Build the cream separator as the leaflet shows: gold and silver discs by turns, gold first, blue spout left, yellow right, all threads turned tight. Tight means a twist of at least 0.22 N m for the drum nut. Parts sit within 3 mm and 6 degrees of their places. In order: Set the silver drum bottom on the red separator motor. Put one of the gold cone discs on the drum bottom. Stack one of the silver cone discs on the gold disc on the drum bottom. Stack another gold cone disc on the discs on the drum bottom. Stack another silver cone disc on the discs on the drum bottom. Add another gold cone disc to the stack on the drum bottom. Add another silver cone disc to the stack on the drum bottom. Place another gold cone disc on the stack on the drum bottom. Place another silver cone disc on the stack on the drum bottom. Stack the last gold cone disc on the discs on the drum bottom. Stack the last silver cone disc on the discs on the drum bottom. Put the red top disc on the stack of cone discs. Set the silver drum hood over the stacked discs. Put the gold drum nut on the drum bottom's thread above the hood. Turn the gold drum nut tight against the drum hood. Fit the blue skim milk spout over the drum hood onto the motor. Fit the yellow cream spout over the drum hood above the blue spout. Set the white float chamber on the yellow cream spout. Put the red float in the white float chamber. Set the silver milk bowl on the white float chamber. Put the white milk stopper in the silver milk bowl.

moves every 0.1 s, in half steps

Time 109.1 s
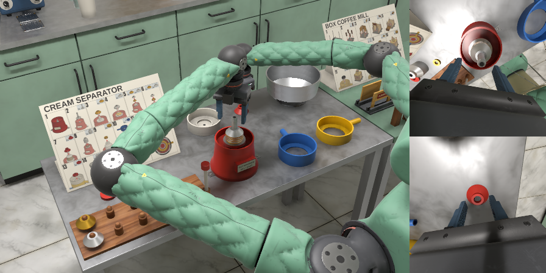C537 R531750636500600500449500586050e644675579 L515707548500600500592500461070e442675449

L438432461e481484452
L422456452e473494433
L408480445
L407498444
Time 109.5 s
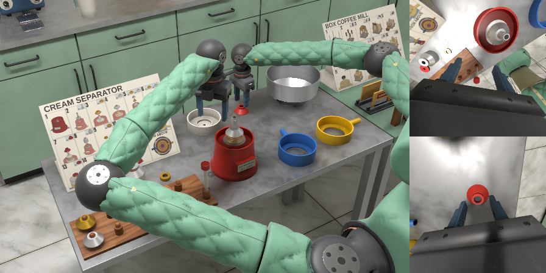C537 R531750636500600500449500586050e644675579 L498700539500600500592500461070e437673435

L407512444500500500500
L408520445
L412528447
L415532447e481532428
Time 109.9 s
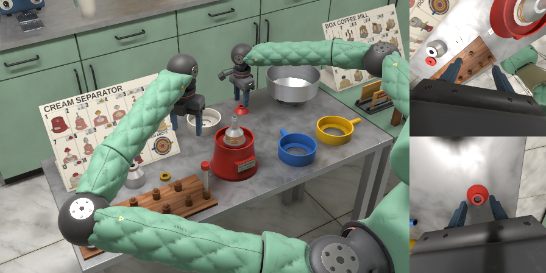C537 R531750636500600500449500586050e644675579 L478705527500600501592500461070e430680416

L415534447e486528430
L414534448e487530428
L415536450e491528436
L417536448
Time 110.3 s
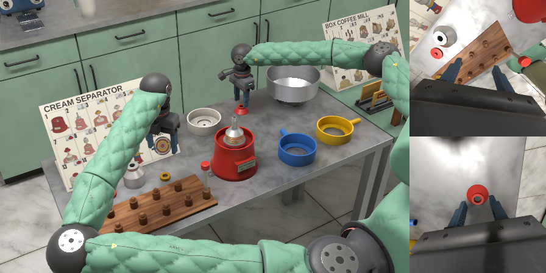C537 R531750636500600500449500586050e644675579 L459714516500600501592500460070e427685399

L414536446
L412534447
L414534448
L412536447
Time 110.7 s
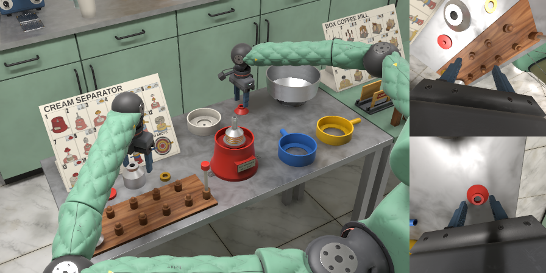C537 R531750636500600500449500586050e644675579 L440722505500600501592500460070e427691383

L414536448
L414538448e504518451
L414538448e505512455
L415538447
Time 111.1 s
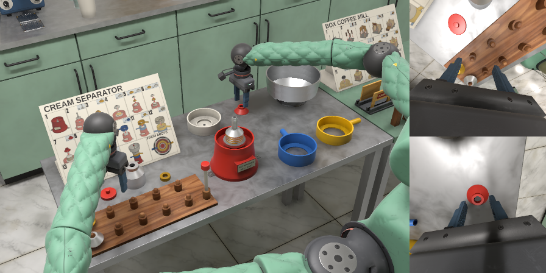C537 R531750636500600500449500586050e644675579 L422731494500600501592500460070e428695370

L417542448
L421544453
L429544456
L445538466
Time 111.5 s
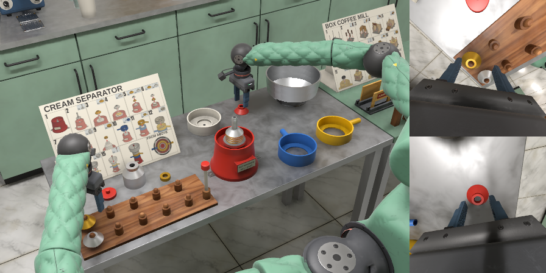C537 R531750636500600500449500586050e644675579 L405741485500600500592500460070e430698361

L465532475
L485520489
L496510496
hold
